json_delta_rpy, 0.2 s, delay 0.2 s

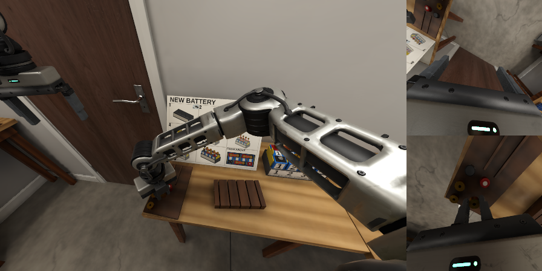R 360 89 60, 0 0 -100, 43 -90 0, 22. L 490 320 322, 0 0 -100, 0 100 0, 110. Base. Camera 122 -14 532, 73 -13 -67, -17 -98 0

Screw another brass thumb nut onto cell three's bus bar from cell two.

{"right": {"position": {"x": 1.3, "y": -49.2, "z": 15.3}, "rotation": {"roll": 0.2, "pitch": 0.3, "yaw": 12.9}, "grip": 0.12}}
